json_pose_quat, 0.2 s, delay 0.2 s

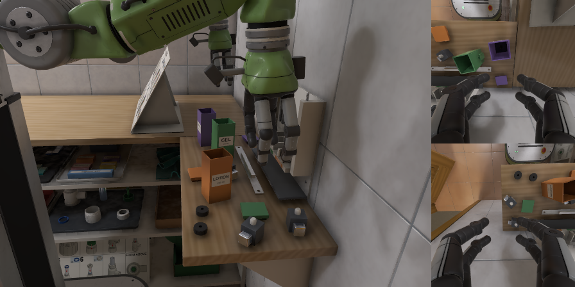R 485 -266 214, 10 0 -99, 0 100 0, 47, tips 18 -32 147, 18 31 147, -18 31 147, -18 -31 147. L 487 254 214, 11 0 -99, 1 100 0, 46, tips 18 31 147, 18 -31 147, -18 -31 147, -18 31 147. Base. Camera 344 -684 404, 12 91 -40, 99 -12 2
{"right": {"position": [0.485, -0.266, 0.214], "rotation": [0.052, 0.002, 0.999, 0.000], "gripper": 0.047, "thumb": [0.018, -0.032, 0.147], "index": [0.018, 0.031, 0.147], "middle": [-0.018, 0.031, 0.147], "ring": [-0.018, -0.031, 0.147]}, "left": {"position": [0.487, 0.254, 0.214], "rotation": [0.053, 0.006, 0.999, 0.000], "gripper": 0.046, "thumb": [0.018, 0.031, 0.147], "index": [0.018, -0.031, 0.147], "middle": [-0.018, -0.031, 0.147], "ring": [-0.018, 0.031, 0.147]}, "base": [0.000, 0.000, 0.000]}

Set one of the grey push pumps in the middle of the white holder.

{"right": {"position": [0.478, -0.260, 0.168], "rotation": [0.050, -0.134, 0.990, 0.008], "thumb": [0.018, -0.031, 0.147], "ring": [-0.018, -0.032, 0.147]}, "left": {"position": [0.487, 0.253, 0.215], "rotation": [0.053, 0.006, 0.999, 0.001], "gripper": 0.047}}
